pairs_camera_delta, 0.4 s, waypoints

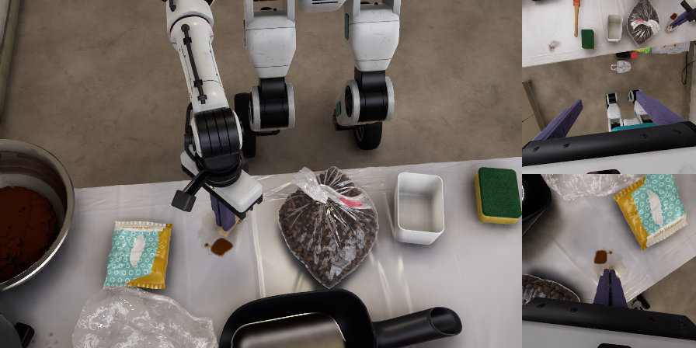R -60 79 1053, 0 52 86, -73 -58 35, 3. L 310 -342 894, 0 52 86, -100 7 -5, 128. Camera 958, 0 -52 -86

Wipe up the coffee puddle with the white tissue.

R: position x=+14 y=-5 z=+2 rotation rx=-0.2 ry=-0.1 rz=+0.0 grip=+3
